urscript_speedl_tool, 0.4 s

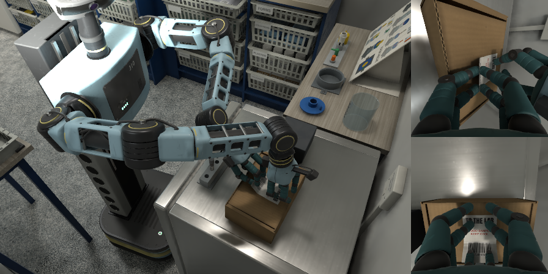R 185 754 427, 19 97 -13, -55 0 -83, 19, tips 19 -18 131, 19 18 131, -19 18 131, -19 -18 131. L 115 753 474, 58 72 -38, 60 -69 -40, 0, tips 18 6 130, 19 -6 130, -19 -5 129, -19 6 130. Base. Camera 855, -4 76 64, 100 5 0

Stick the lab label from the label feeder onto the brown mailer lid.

speedl(in_tool([-0.004, -0.002, 0.009, 0.00, 0.00, 0.00]), a=5) # right
rq_move(211) # right
set_thumb([0.000, 0.000, 0.000]) # right
set_index([0.000, 0.000, 0.000]) # right
set_middle([0.000, 0.000, 0.000]) # right
set_ring([0.000, -0.004, 0.002]) # right
speedl(in_tool([0.002, 0.000, -0.001, 0.00, 0.00, 0.00]), a=5) # left
rq_move(255) # left
set_thumb([0.000, 0.000, 0.000]) # left
set_index([0.000, 0.000, 0.000]) # left
set_middle([0.000, 0.000, 0.000]) # left
set_ring([0.000, 0.000, 0.000]) # left
set_base([0.000, 0.000, 0.000])
